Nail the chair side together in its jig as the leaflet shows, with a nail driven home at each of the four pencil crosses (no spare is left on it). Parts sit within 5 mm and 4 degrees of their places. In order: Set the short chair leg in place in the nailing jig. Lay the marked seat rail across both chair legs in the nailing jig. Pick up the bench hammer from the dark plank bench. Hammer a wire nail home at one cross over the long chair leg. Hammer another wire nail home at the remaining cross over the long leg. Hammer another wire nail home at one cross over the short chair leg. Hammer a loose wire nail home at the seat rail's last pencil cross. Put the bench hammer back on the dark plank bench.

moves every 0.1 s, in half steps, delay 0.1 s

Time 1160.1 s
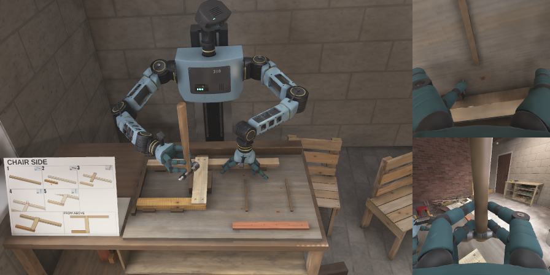C538 R465714481577499436436499423016t519484630i519516631m481517630r481483630e389724585 L520765517499600497404500527112t519591616i519407614m481463631r481592615e580708568

hold
Lm500499501
hold
hold
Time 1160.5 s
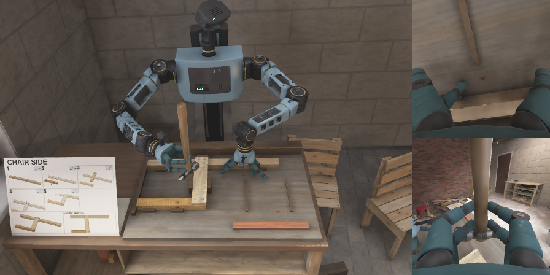C538 R465714481577499436436499423016t519484630i519516631m481517630r481483630e389724585 L520766517499600497404500527112t519591616i519407614m481463631r481592615e580708568

hold
hold
L502500501m500501500
hold
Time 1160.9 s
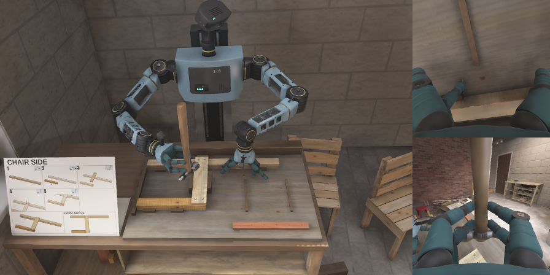C538 R465714481577499436436499423016t519484630i519516631m481517630r481483630e389724585 L520766517499600497404500527112t519591616i519407614m481462631r481592615e580708568

Lm500502499
L500500503
hold
hold
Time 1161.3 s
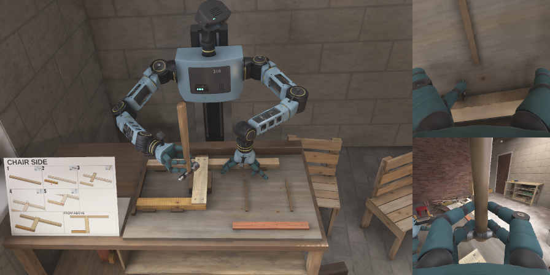C538 R465714481577499436436499423016t519484630i519516631m481517630r481483630e389724585 L520766517499600497404500527112t519591616i519407614m481464631r481592615e580708568

Lm500499500
Lm500497501
Lm500496501
L500500503m500495502
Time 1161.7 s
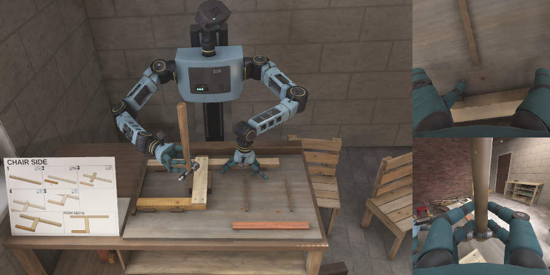C538 R465714481577499436436499423016t519484630i519516631m481517630r481483630e389724585 L520766517499600497404500527112t519591616i519407614m481464631r481592615e580708568

hold
Lm500498501
Lm500501500
Lm500503499
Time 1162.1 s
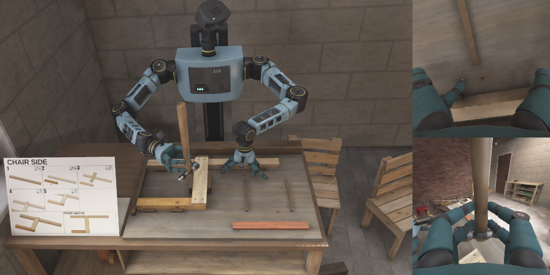C538 R465714481577499436436499423016t519484630i519516631m481517630r481483630e389724585 L520766517499600497404500527112t519591616i519407614m481461632r481592615e580708568

Lm500503498
Lm500503498
Lm500504498
hold
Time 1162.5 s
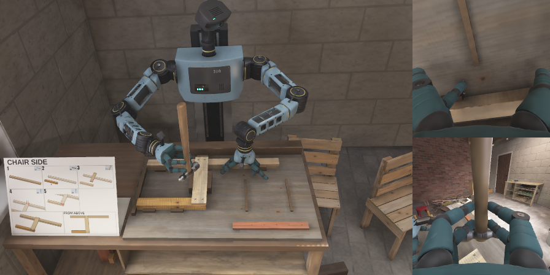C538 R465714481577499436436499423016t519484630i519516631m481517630r481483630e389724585 L520766517499600497404500527112t519591616i519407614m481464630r481592615e580708568

Lm500501501
Lm500498502
Lm500499502
Lm500499502
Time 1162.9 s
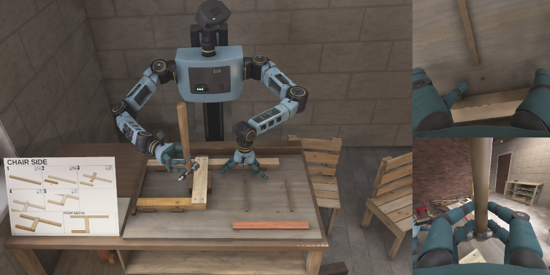C538 R465714481577499436436499423016t519484630i519516631m481517630r481483630e389724585 L520766517499600497404500527112t519591616i519407614m481465631r481592615e580708568

Lm500497502
Lm500496502
Lm500494501
Lm500494500
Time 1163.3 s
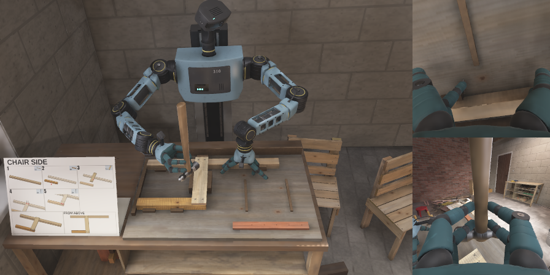C538 R465714481577499436436499423016t519484630i519516631m481517630r481483630e389724585 L520765517499600497404500527112t519591616i519407614m481463632r481592615e580708568

Lm500494498
Lm500496497
Ri501463476m501464478r501538475 L503500503
Ri501463476m501464478r501538475 Lm500502498
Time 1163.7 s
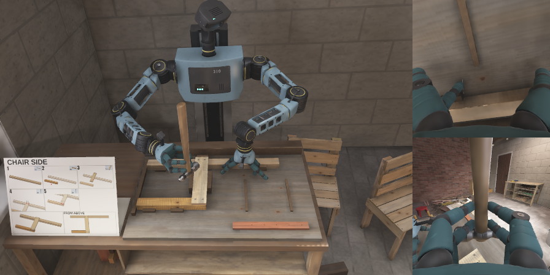C538 R465714481577499436436499423016t519484630i519516631m481517630r481483630e389724585 L520766517499600497404500527112t519591616i519407614m481458630r481592615e580708568

Ri501463477m501464478r501538475 Lm500504500
Ri501463477m501464478r501538475 Lm500504501
Ri501463477m501464478r501538475
Ri501463476m501464478r501538475 Lm500502501
